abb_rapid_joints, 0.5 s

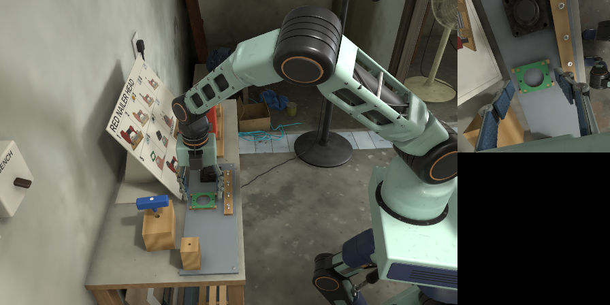R joints -23 45 -39 100 36 48 45, 533 -53 49, 0 0 -100, -98 -20 0, 79. Torso joints 328. Base. Camera 293 633 783, 17 -75 -64, -98 -19 -4
MoveAbsJ [-22.6,44.5,-39.0,100.4,35.9,48.3,45.2], vmax, fine, tool0;
g_MoveTo 78.7;
Set_torso [327.8];
Set_base [0.0,0.0,0.0];

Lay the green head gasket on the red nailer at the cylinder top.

MoveAbsJ [-22.0,45.8,-37.9,100.6,36.9,46.9,44.6], vmax, fine, tool0;
Set_base [-0.2,0.2,0.0];
